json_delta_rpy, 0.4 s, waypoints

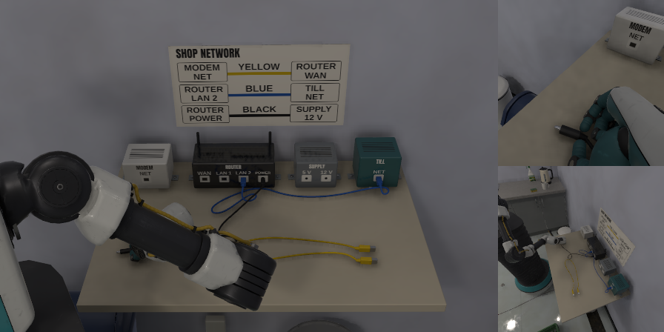R 328 -347 -4, 15 45 -88, 95 -31 0, 4, tips 17 33 106, 18 60 107, 6 43 74, -10 40 66, -22 39 59. Base. Camera -716 -110 994, 71 -38 -59, -49 -87 -2

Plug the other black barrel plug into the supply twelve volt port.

{"arm": {"position": {"x": -0.3, "y": -0.4, "z": -2.4}, "rotation": {"roll": -0.1, "pitch": 0.2, "yaw": -0.6}, "grip": 0.00, "thumb": {"thumb_x": -0.4, "thumb_y": 4.0, "thumb_z": 0.9}, "index": {"index_x": 0.1, "index_y": -4.4, "index_z": 0.6}, "middle": {"middle_x": 0.6, "middle_y": 0.2, "middle_z": -0.9}, "ring": {"ring_x": -0.1, "ring_y": 0.5, "ring_z": 0.4}, "little": {"little_x": 0.4, "little_y": 0.2, "little_z": -0.5}}, "base": {"forward": 0.4, "left": -0.1, "turn_left": 0.0}}
